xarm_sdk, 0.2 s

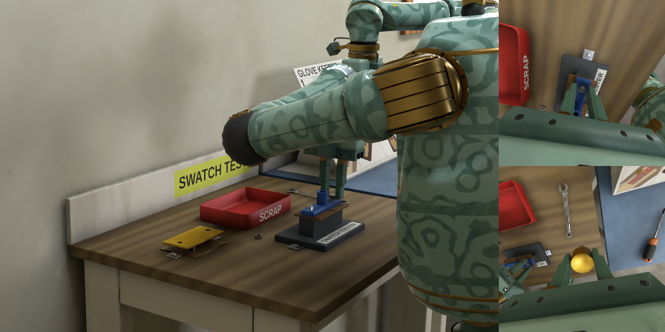R 406 -287 1061, 1 1 -100, 0 -100 -1, 37. L 351 -68 941, 0 0 -100, -100 -4 0, 21. Base. Camera -387 1345 1387, 54 -81 -24, -83 -56 1
right.set_servo_cartesian([405.7, -287.1, 1061.2, -179.6, -0.3, 0.0])
right.set_gripper_position(287)
left.set_servo_cartesian([351.1, -68.0, 940.8, -179.7, 0.2, -87.7])
left.set_gripper_position(162)
base.move(0.0, 0.0, 0.0)

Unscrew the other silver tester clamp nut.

right.set_servo_cartesian([405.5, -286.9, 1062.2, -179.6, -0.3, 0.0])
right.set_gripper_position(247)
left.set_servo_cartesian([350.9, -67.8, 940.8, -179.8, 0.2, -86.4])
base.move(-0.1, 0.0, 0.0)
